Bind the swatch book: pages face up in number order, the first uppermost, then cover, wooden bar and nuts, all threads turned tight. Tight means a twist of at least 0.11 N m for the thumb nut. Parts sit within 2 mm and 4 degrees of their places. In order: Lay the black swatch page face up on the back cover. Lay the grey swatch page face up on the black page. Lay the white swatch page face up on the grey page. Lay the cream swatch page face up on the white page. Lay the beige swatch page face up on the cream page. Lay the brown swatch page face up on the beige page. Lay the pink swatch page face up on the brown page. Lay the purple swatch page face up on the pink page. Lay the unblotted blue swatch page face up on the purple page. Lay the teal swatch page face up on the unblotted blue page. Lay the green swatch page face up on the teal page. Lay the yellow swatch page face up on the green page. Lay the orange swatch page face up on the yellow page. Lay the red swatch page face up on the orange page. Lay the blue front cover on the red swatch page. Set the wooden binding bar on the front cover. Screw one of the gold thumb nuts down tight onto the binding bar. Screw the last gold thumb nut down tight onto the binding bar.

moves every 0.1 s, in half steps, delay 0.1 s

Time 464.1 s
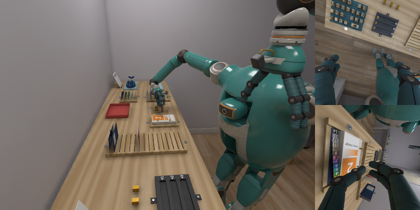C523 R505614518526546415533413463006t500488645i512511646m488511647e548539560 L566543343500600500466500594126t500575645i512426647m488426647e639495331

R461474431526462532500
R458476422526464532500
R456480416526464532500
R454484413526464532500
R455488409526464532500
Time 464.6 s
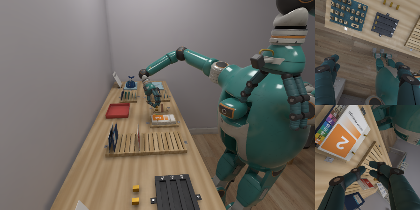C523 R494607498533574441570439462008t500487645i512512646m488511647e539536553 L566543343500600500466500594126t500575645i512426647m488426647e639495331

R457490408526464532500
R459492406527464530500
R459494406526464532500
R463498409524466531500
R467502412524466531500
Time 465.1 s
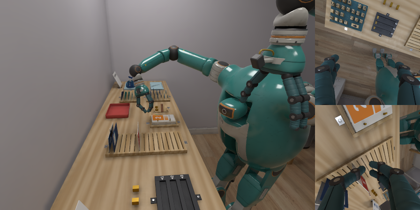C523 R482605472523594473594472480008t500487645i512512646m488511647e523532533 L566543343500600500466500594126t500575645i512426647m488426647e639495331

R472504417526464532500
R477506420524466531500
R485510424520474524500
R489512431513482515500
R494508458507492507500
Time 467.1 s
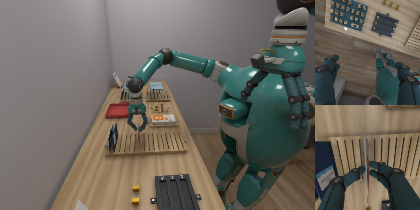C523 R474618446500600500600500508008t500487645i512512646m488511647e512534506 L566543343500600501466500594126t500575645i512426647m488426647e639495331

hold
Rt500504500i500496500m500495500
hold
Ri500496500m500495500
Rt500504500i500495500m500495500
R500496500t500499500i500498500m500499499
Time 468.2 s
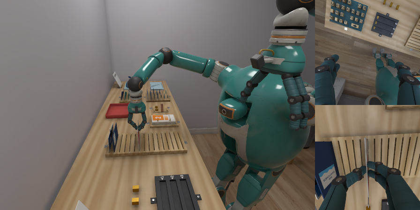C523 R474614447500600500600500508000t500492644i512506646m488506646e513532507 L566543343500600501466500594126t500575645i512426647m488426647e639495331

R500482500i500490495
R500492500
hold
hold
R499458506
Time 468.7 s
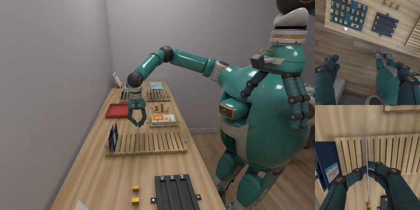C523 R474610447500600500600500508000t500492644i512506646m488506646e513531507 L566543343500600501466500594126t500575645i512426647m488426647e639495331

R498418518500500502500
R497404544
R496416571498502498500
R497440587494510491500
R501468590489518486500
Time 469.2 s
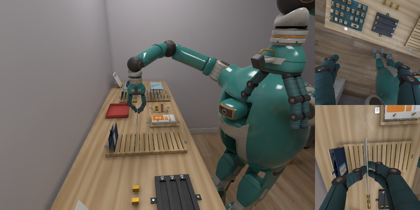C523 R473590458501600498600499506000t500492644i512506646m488506646e520523520 L566543343500600501466500594126t500575645i512426647m488426647e639495331

R507486579482526478500
R517496569477532471500e525514558
R526504564476534469500e530512557
R532506565476534469500e535520562
R538510567474536468500e538524565
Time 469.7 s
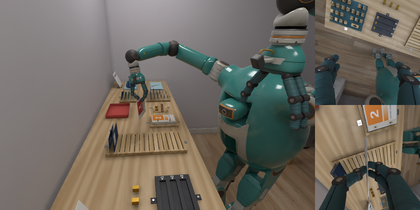C523 R478588479521595476595474482000t500492644i512506646m488506646e528528538 L566543343500600501466499594126t500575645i512426647m488426647e639495331

R540516567474536468500
R544520568475534471500
R548520567475534471500
R550526567474536468500
R550530567474536468500
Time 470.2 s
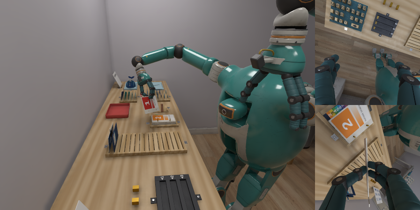C523 R490593497532576444573442463000t500492644i512506646m488506646e543533555 L566543343500600501466499594126t500575645i512426647m488426647e639495331

R549532563476534469500
R547536560476534469500
R544540556474536468500
R541542551474536468500
R538546546473534470500
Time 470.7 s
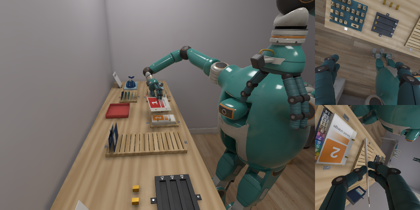C523 R503602513528550418538416462000t500492644i512506646m488506646e553537562 L566543343500600501466499594126t500575645i512426647m488426647e639495331

R532550543475534471500
R524554535475534471500
R517558528477532473500
R509560518487522483500
R504554511495510493500
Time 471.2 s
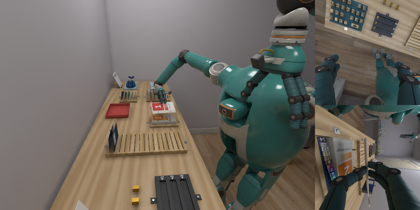C523 R510617523510524403504403476000t500492644i512506646m488506646e548546561 L566543343500600501466500594126t500575645i512426647m488426647e639495331

R501532504
hold
hold
hold
R502500482500502502500
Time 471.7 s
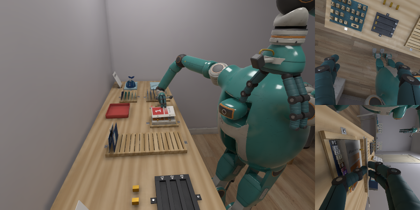C523 R511623524508523403503403478000t500492644i512506646m488506646e546549560 L566543343500600501466500594126t500575645i512426647m488426647e639495331

R504502468499504506500
R503502472
R501504484
R500508492
R501510496
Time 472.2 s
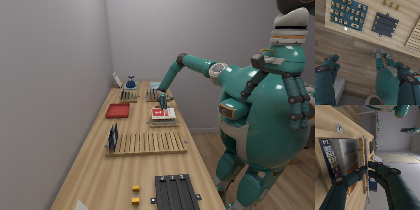C523 R511623518506522403505403478000t500492644i512506646m488506646e546548561 L566543343500600501466500594126t500575645i512426647m488426647e639495331

R500512500
R500514502
R500514500
R500514500
hold
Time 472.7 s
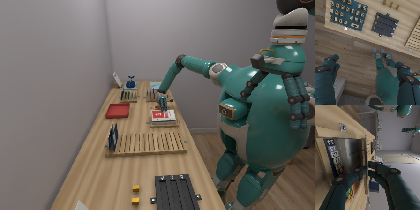C523 R511627518506522403505403478000t500492644i512506646m488506646e544551560 L566543343500600501466500594126t500575645i512426647m488426647e639495331

hold
R500500500
hold
Rt500510496i500493497m500491496
R500498500t500503499i500497499m500497499
R500496502t500499500i500501500m500501500
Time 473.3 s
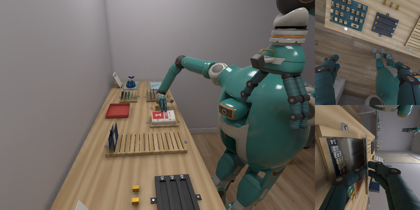C523 R511628518506522403505403478000t500492645i512507646m488506647e544551560 L566543343500600501466500594126t500575645i512426647m488426647e639495331

R500496510t500498500i500502500m500502500
R498494518t500497500i500503500m500503500
R497490528t500496500i500504500m500504500
R496482530502498502500t500499500i500502500m500502500
R487464514510486512500
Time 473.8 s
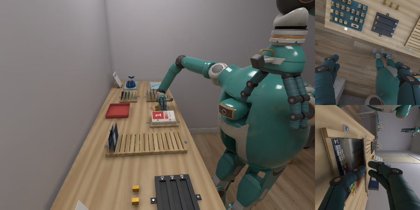C523 R511625524506523403505403477006t500487645i512510646m488510647e545550560 L566543343500600501466500594126t500575645i512426647m488426647e639495331

R477450493518474522500m500502500
R468452477524468525500i500501500
R460462468525468527500t500499500
R449468459525466527500
R442472452525466527500
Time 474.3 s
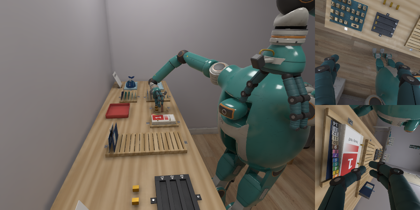C523 R501614518524546415536414464007t500487645i512511646m488512647e546541559 L566543343500600500466500594126t500575645i512426647m488426647e639495331

R436476444525468527500e457484469
R431478437525468527500e449490459
R426480430525466529500e441492449
R425486428525466527500
R421486423525468527500
